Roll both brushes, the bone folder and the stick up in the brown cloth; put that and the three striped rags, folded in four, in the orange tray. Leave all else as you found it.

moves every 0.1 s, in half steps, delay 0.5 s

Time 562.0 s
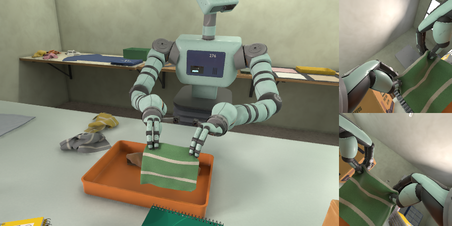C522 R490573376507563422491423437000t514538602i518550605m503549605e465572495 L515573369457563435523577559000t516461602i518450606m504457603e599566457

R502530514504502498500 L503528514502500499500
R504522520 L506520519504498498500
R504512526504500498500t504528483i499475487m501488494 L509514527506498498500
R506510534506500500500 L512510534506500500500
R505508533506500500500 L509506533
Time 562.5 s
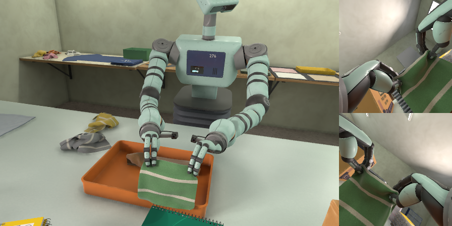C522 R489582370506559419493420441000t514538602i518550605m503549605e478573492 L514582363456559432522580556000t516461602i518450606m504457603e589569460

R504504526504500498500 L507502527504500498500
R502500516i498475487m502488494 L504498516
Rt503529482
hold
L502496504
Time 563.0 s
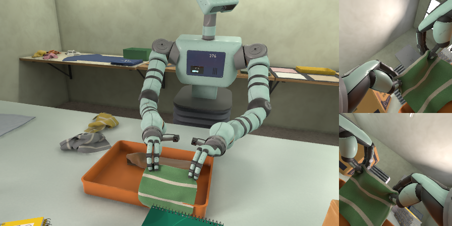C522 R490588375506562422491422438000t514537602i518549606m502549605e476578497 L516588368457562435522578559000t516461602i518450606m504457603e592574463

L502496504
hold
hold
R500494504 L502494504
Re490492496
hold
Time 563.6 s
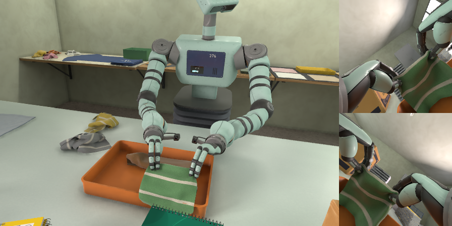C522 R491589378507563423491423436000t515537602i518549606m504549605e474580499 L517589372457564436523576560000t516461602i518450606m504457603e596575464

hold
hold
hold
R500476506504500498500 L502476506502500499500
R500458511506500500500 L504458509506500500500e523472477
R502448514508500499500 L506448515508500499500e530464473
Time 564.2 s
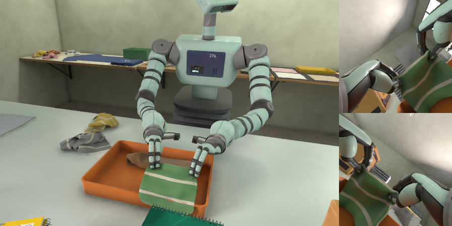C522 R491589379507563423491423436000t515537602i518549606m504549605e472580499 L516589372457564436523576560000t516461602i518450606m504457603e596576464

R504446520512500497500 L506444519510500498500
R505452524514500497500 L507452521511500495500
R506462526514500497500 L508462525513502495500m500508496
R507472534514500497500 L510472535516502496500
R509480544516500496500 L512478545516500496500
R514482555517500495500 L514482555517500495500m500508496
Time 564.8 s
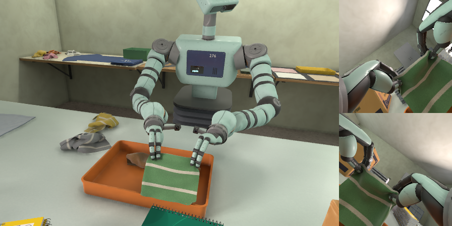C522 R491581381507567426490427433000t515537602i518549606m504549605e466576498 L517581374458567439523573564000t516461602i518450606m504457603e601571460

R515482563518500497500 L517484562519500494500e528494499
R517484567520500496500 L518486566520500496500e526494500
R517488567520500496500 L517486567519500494500i498528486e522498502
R515490563517500495500 L517488562517500495500t502472482e516500502
R512490556516500496500 L514490555516500496500
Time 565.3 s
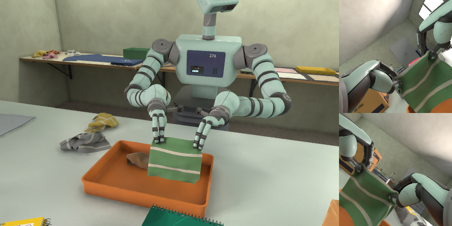C522 R494574390510576436487437423000t514537603i518549606m504549605e459573499 L520573383460576449526563573000t516461602i518450606m504458603e609566457

R512492545514500497500 L512492545514500497500
R507494534510500498500 L509494533510500498500
R503494518 L505494517
hold
hold
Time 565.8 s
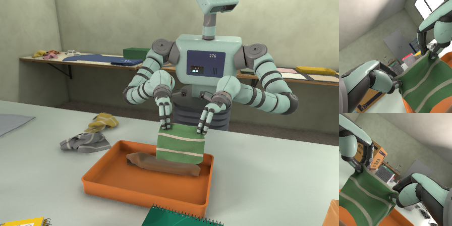C522 R498571406513585448485450415000t514537603i518549606m504549605e456577504 L524571400463584461528550582000t516461602i518450606m503461602e616566458

hold
hold
hold
hold
R505498517504500498500 L505500517504500498500
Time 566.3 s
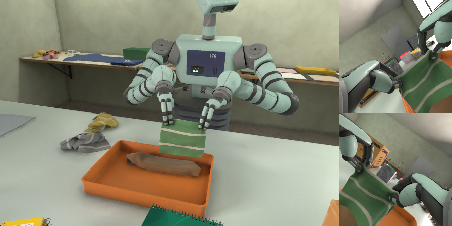C522 R500570414515588454485457411000t514537603i518548606m504549605e456578505 L526570407464587467529544585000t516461602i518450606m503461602e617566459

R510502535508500499500 L508502536509500496500
R511506547512500497500 L513504547511498495500
R512508551514500497500e501512513 L513508553514498497500
R512512551516500496500 L512512551516500496500
R510514546516500496500 L510514546515500494500
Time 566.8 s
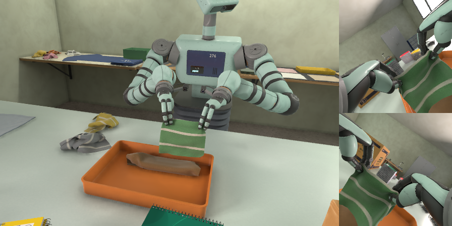C522 R500570413515588454485457411000t514537603i518548606m504549605e456578505 L526570407464587467529544585000t516461602i518450606m503461602e617566458

R507518534512500497500 L507516534513500495500
R505522524510500498500 L505522524512500497500e506504504
R503524514508500499500 L504526516508500499500
R503524507506500500500 L503524507506500498500
R502514506504500498500 L502514504
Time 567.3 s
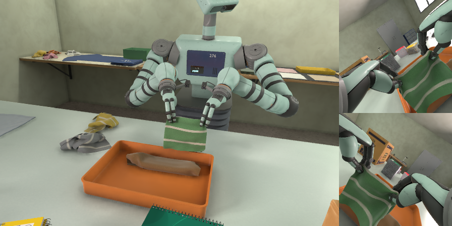C522 R503574427518592465483468407000t514537603i518548606m504548605e457582509 L529574420468592478530532590000t516461602i518450606m503461602e619570461

hold
hold
hold
hold
hold
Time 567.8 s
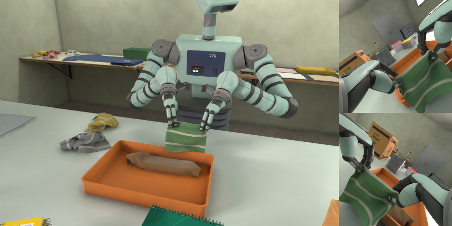C522 R504580431519594472483476405000t514537603i518548605m504548605e459585512 L530580425470594485531524592000t516461602i518450606m503461602e620572463

R500498500
L501498502
hold
hold
hold
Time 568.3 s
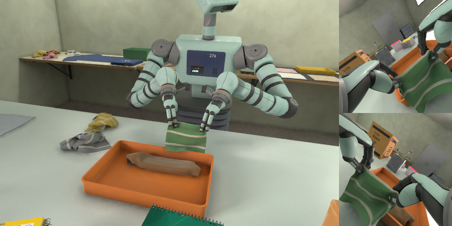C522 R504581432520594473483476404000t514537603i518548605m504548605e459586513 L530581425470594486531524592000t516461602i518450606m503461602e620572463

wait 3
R498508501 L500508500
R497520499 L498518496
R498522494 L497520493
R495516489501502502500 L497516488501500502500
R493510477503502501500 L495510476503500501500
R490504465504500498500 L492504464
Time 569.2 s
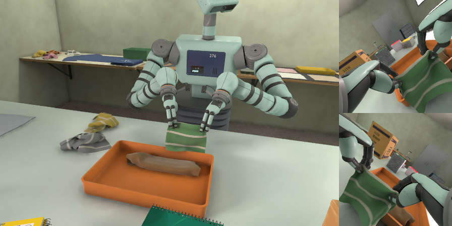C522 R504581431520594473483476404000t514537603i518548605m504548605e459586513 L530581425470594486531524592000t516461602i518450606m503461602e620572463

R487502458 L489502457502500499500
R487502451502500499500 L487502453504500498500
R487504453502500499500 L489502453
R489502457 L490504454
R489502457 L489504457
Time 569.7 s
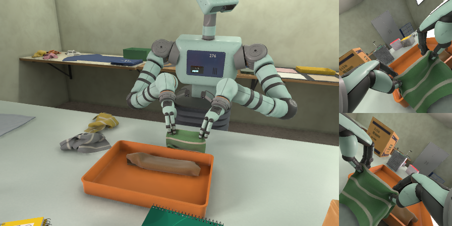C522 R503586428519595474482477404000t514536603i518548605m504548605e458586513 L529586421470594487531523592000t516461602i518450606m503461602e620573464

R487504458 L490504459
R488506460 L490504459
R488506460 L490506459
R488506461e503476475 L490506461e479482487
R491506463 L491506463
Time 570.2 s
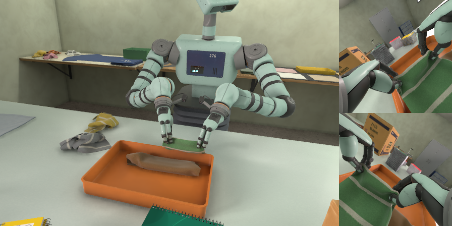C522 R500588415520595476482480404000t514536603i518548605m504548605e459581506 L526588408471595489531520593000t516461602i518450606m503461602e615570460

R489508463 L492508464
R489510463 L492510464
R489514463498500501500 L491514463498500501500
R489516463496500502500 L489516463496500502500
R490516465 L492516464
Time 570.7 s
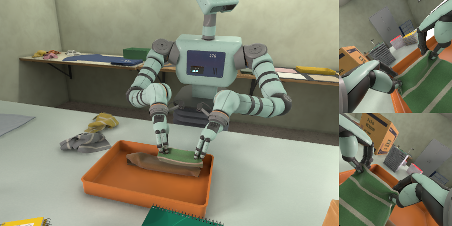C522 R497591403520595476482480404000t514536603i518548605m504548605e460575500 L523591396471595489531520593000t516461602i518450606m503461602e609566457

R492514469496500502500 L493514468496500500500
R493510477494500502500 L495512478
R495508487 L497508486496500502500
R498502494 L500502494
hold
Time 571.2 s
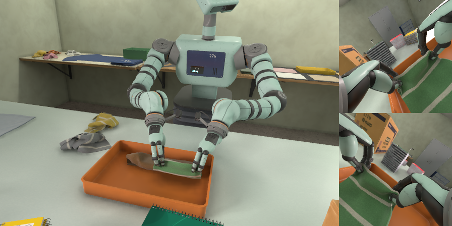C522 R494595392520595475482479404000t514536603i518548605m504548605e464570494 L520595385470595488531521593000t516461602i518450606m503461602e602563455

hold
hold
hold
hold
hold
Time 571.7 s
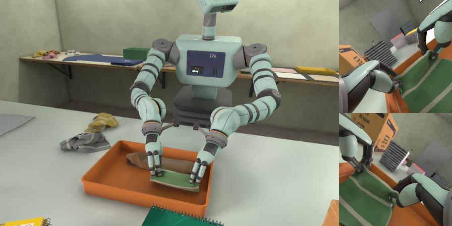C522 R492599386519594473483476404000t514536603i518548605m504548605e467568491 L518599379469594486531524592000t516461602i518450606m503461602e596562455

hold
hold
hold
hold
hold
hold
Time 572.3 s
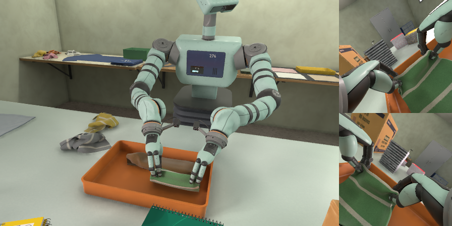C522 R492599385519594473483476404000t514537603i518548605m504548605e467568491 L518599379469594486531524592000t516461602i518450606m503461602e596562455

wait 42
R499500498 L499500498
R497506493502500499500 L497506493502498499500
R497512488 L497512488
R497514486502500499500 L497514486502500499500
R497514486504500498500 L496514484504500498500
R497514486504500498500 L497514486504500498500
R497514486504500498500 L497512488504500498500
R495512489504500498500 L498512490504500498500
R497508493504500498500 L499510492504500498500
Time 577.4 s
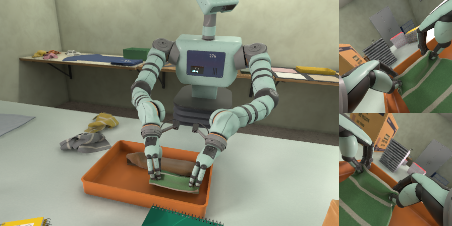C522 R492601383520595474483477404000t514536603i518548605m504548605e469566489 L518601377470594487531523592000t516461602i518450606m503461602e593561455

R498506496 L498506496
R501502502 L501502502
L502498506500498500500
L503494507
hold
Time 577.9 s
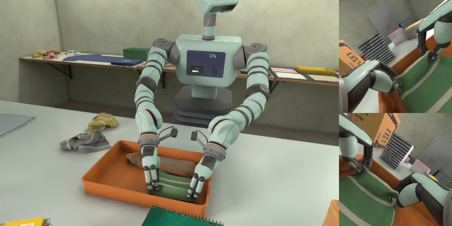C522 R491606379521595477483481403000t514536603i518548605m504548605e475559484 L517606372471595490531519593000t516461602i518450606m503461602e583556455

hold
hold
hold
hold
hold
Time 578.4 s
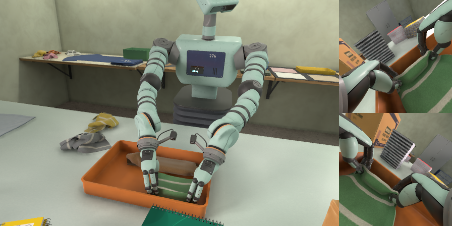C522 R490608377522595478482482403000t514536603i518548605m504548605e480555482 L516608371471595491531518593000t516461602i518450606m503461602e577554456

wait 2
Rt503528483i498477488m500489494 Lt502474484i498527487m501504498
Rt501515492i499487494m500495497 Lt499487493i499516493m501497500
Rt499495500i500502499m500505499 Lt497507501i500501498m500487503
Rt498485502i500509500m500509500 Lt497517502i499493499m500483503
Rt498483502i500510500m500509500 Lt496519502i499492499m500483503
Rm500506501 Lt498515501
Rt500495500i500503500m500502500 Lt499506500i500497500m500497500
Lt500501500
Lm500501500
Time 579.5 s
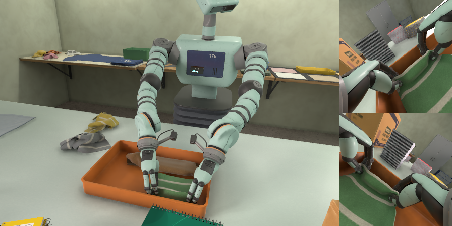C522 R490608377522595479482482403002t514535602i518549605m503551604e480555482 L516608371471595491531518593000t515464603i519449606m503454603e578554456

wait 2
Rt500504500i500498500m500499500
Rt501509499i500495499m500498500 Lm500499500
R499494507496502502500t501506499i500496499 L502494506496500502500t500501500
R499494507491502504500t500499500i499500500m500501500 L502494506490500502500
R500494506486500503500t499494501i500504501 L503494507484500502500
R500494506483500505500t499494501m500502500 L505494507483500505500
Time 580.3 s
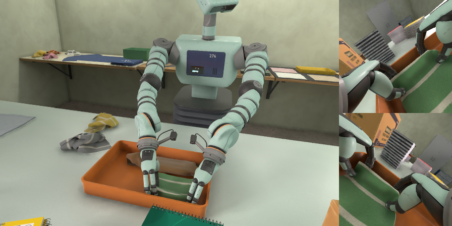C522 R490608377522595479482482403025t513521604i518558605m503558605e480555482 L516608371471595491531518593025t513480604i518442605m503442605e578554456

R500494506481500506500 L502492506481502506500
R502492504480500504500t500498500 L502490504479502507500i500499500
R501490502482500503500 L499490503481500506500
R500490500483500505500 L501492502484500504500
R500484500486500503500 L500484500488500503500
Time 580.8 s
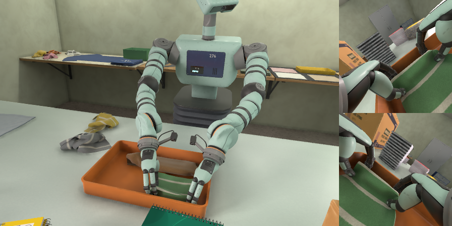C522 R490608377519594473482476405020t513524604i517556605m503557605e477559484 L516608370470594485530525592026t513480604i518442605m503441605e582557455

R499476498490500502500 L501476497490500502500
R499466498494500500500 L499466498493500503500
R499458498496500502500 L499458498e504482490
R499454503 L501454502498500501500
R500456506t500498500i500502500m500502500 L503456507t500502500i500498500m500498500
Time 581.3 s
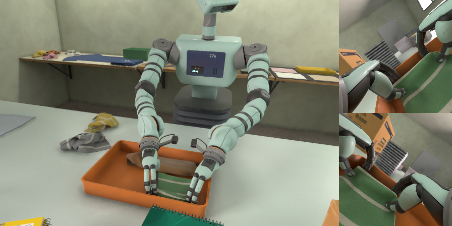C522 R490606376515589457484459410025t512520604i518558605m503558605e474566488 L516606369466589469530541586027t513480604i518441605m503441605e587563457

R501460513 L505460513
R503460518i500502500e478496505 L507460517502500499500
R503460523502500499500e476496505 L510460520
R502460525e482500508 L509460522502500499500
R501464523504500498500e485502506 L509464522
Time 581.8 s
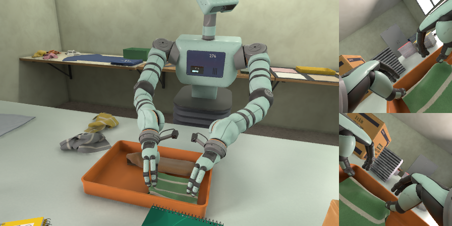C522 R489597375514587452484454413025t512520604i518558605m503558605e471566488 L516597368464586464529546584027t513480604i518441605m503441605e590561455

R503468523e489500505 L511468521502502499500
R501476519e491500504 L508476518
R500480515502498499500e494498502 L505480513503500501500
R500488511e500498500 L504488509
Re501498497
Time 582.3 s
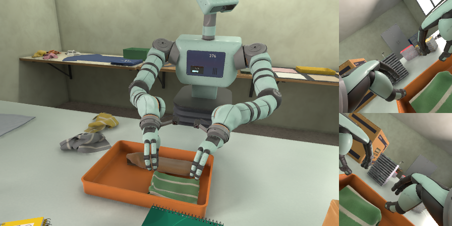C522 R490587379514587453484455412029t512519604i518560605m503560605e465566491 L517587372465587465529545584030t512482604i518439605m503439605e597561454

hold
hold
hold
R502486504e513492499 L500486504e489494505
R502468504498500501500e522480502 L500468504e480488515
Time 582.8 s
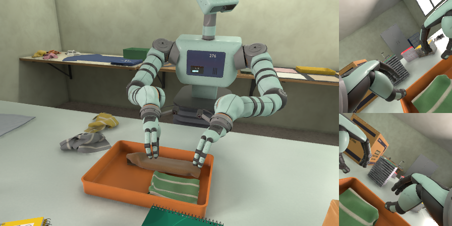C522 R490582383515588455484457411029t512519604i518560605m503560605e463567493 L519582375465587467529544585030t512482604i518439605m503439605e602561454

R502452504e529462503 L502452504e472476522
R502444506e532452504 L502444506497500499500e471466525
R500444504e528446504 L500446504e472458522
R499454503e523446503 L502456504e475456519
R501460502e523448503 L501460502e477454518
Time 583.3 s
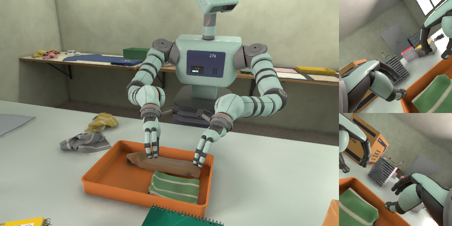C522 R490581383515588455485457411029t512519604i518560605m503560605e463567493 L519581375465587467529544585030t512482604i518439605m503439605e602561454

R501462502e523446503 L500462500e476452516
R501462502e522446502 L501462502e476452516
R501468502e522448502 L500466504502500499500e475454517
R502480504e522454502 L500480504e475460517
R499494503502502499500e517476499 L501494502e481480512
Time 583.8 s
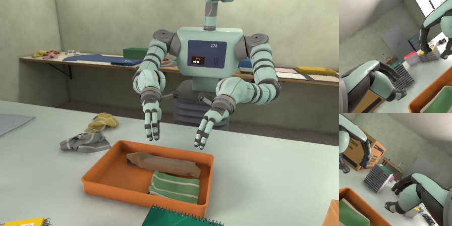C522 R490568383515588454485456411029t512519604i518560605m503560605e470555494 L519568376465587466529545584030t512482604i518439605m503439605e596552460

L501500502
R500500500500500500500
L500494500
hold
B500498500
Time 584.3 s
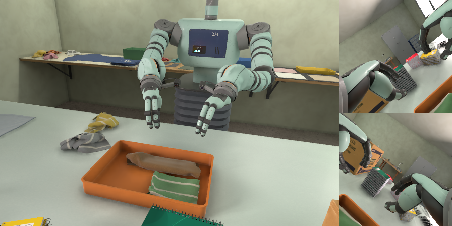C522 R490559383515588454485456411029t512519604i518560605m503560605e476542496 L519559376465588467530544585030t512482604i518439605m503439605e590540465

B500489500
B500475500
B500461500
B500451500
B500445500
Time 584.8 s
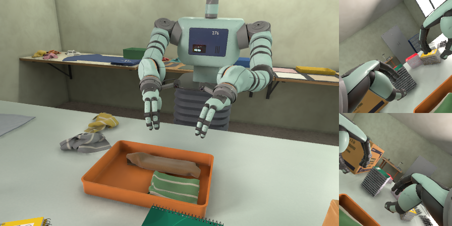C522 R490560383515588455484457411029t512519604i518560605m503560605e477541496 L519559375465588467530544585030t512482604i518439605m503439605e589540466

B500445500
B500450500
R512494502 B500459500
B500472500
B500488500
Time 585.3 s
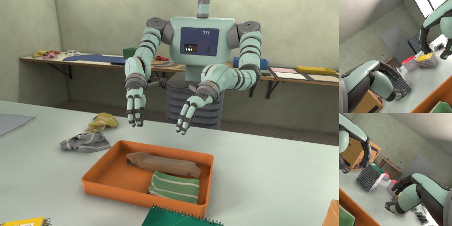C522 R475559387514588455484457411029t512519604i518560605m503560605e461542500 L504559379465588467530544585030t512482604i518439605m503439605e573540470

hold
hold
R492496516501498502500t500497500i500502500m500502500 L502498516500502500500t500502500i500498500m500498500 B500500500
R469498534503496501500e463516520 L488498535501504497500
R454500547504494500500 L481498549503506497500
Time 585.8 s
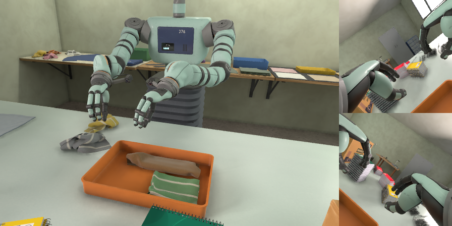C522 R450559393515588455484457411029t512519604i518560605m503560605e438541506 L479559386466588467530544585030t512482604i518439605m503439605e551540476

R451500555504494500500 L482502557505508496500
R451500559505492502500 L487506562505510496500
R448502563508490503500 L488508565505512496500
R443504567508488503500 L485510569507514495500
R439506568508488503500 L482510572507514495500e514520514
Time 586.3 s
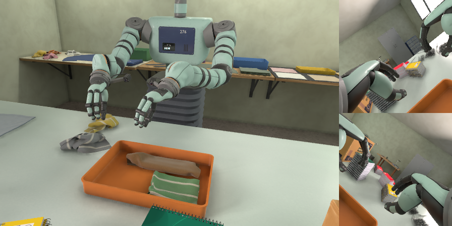C522 R449559395514588455485457411031t512517604i518561605m503561605e433544509 L480560387465588468530543585032t512483604i518438605m503438605e551543477

R435508568509488505500 L480512571507514495500e520512507
R436508565509488505500 L481514569507514495500e515508505
R440508559508488503500 L478514563507514495500
R442508554508488503500 L478516557507514495500
R443516551508488503500 L476522553507516495500
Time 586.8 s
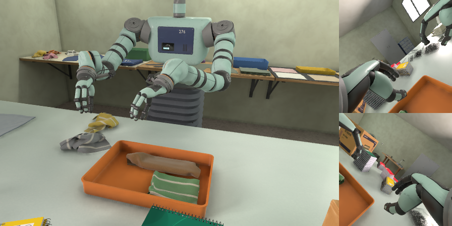C522 R433561412516591462494462408034t512516604i518562605m503562605e419551521 L475562406466591475541538583034t512484604i518437605m503437605e554551483

R441526550507486506500 L474524552504518494500
R438534549507484506500 L470530553506520493500e501492491
R438540549507482506500 L467538552506522493500e501486487
R439546547505482507500 L466542549505522491500e490492496
R440548544505484507500 L468540548505522491500e486490493
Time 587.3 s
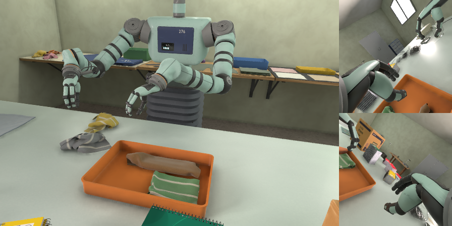C522 R416564429515594470506469405034t512516604i518562605m503562605e405552534 L469567424468593484553532579034t512484604i518437605m503437605e556555486

R447546539505484507500 L471538544504520494500e490484487
R454540534504486505500 L474534537505518496500
R468530526504490505500 L481526527505514496500
R478522520503492503500 L486516519503510497500
R489510511 L496506510
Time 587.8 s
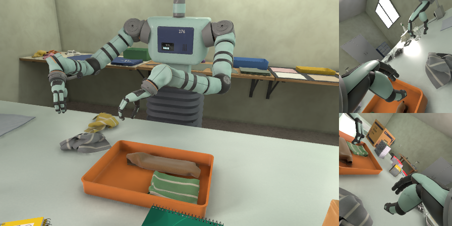C522 R399575443514596477522475406034t512516604i518562605m503562605e397551545 L460577438473596494569524569034t512484604i518437605m503437605e555555486

L502500504500502500500
hold
L503496501
hold
hold
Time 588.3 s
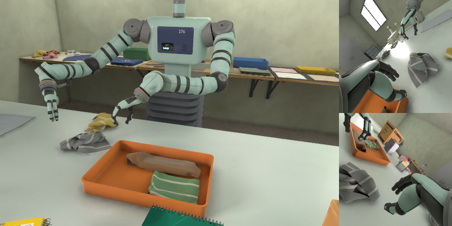C522 R387586451512598482534479408034t512516604i518562605m503562605e396551548 L453586447477597501579518558034t512484604i518437605m503437605e551553485

hold
L503496503
hold
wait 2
R507500501494498500500t501495500i500505500m500505500
R510506503488496498500
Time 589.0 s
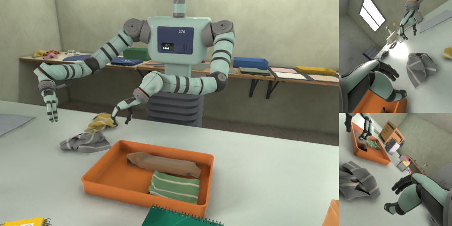C522 R387586452512598483534479408034t512516604i518562605m503562605e396551548 L453587447478597501580518557034t512484604i518437605m503437605e551553485

R510514503483494496500t500496500
R510518503481494495500
R512522504478494494500
R512524504475494493500
R513526501475494493500
R513528501475494493500
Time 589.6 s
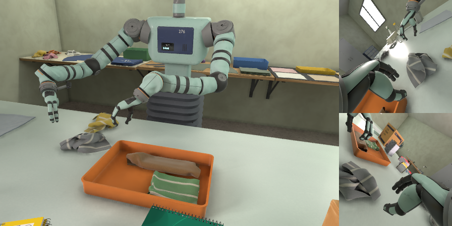C522 R387587452513597479536475410041t513513604i518566605m503566605e397552549 L453587447478597501580518557034t512484604i518437605m503437605e551553485

R513528501478496494500
R511526500480496493500
R509528496482498492500
R509530490484500492500
R507526491486500493500
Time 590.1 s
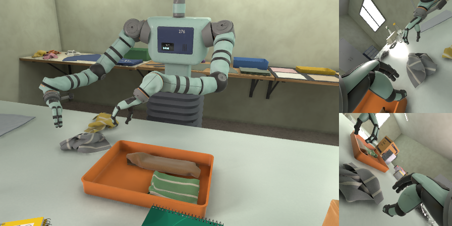C522 R390594451521589460539455420044t513511604i518567605m503567605e403560550 L453587448478597501580518557034t512484604i518437605m503437605e551553485

R507518491489500494500
R507508495
hold
hold
hold
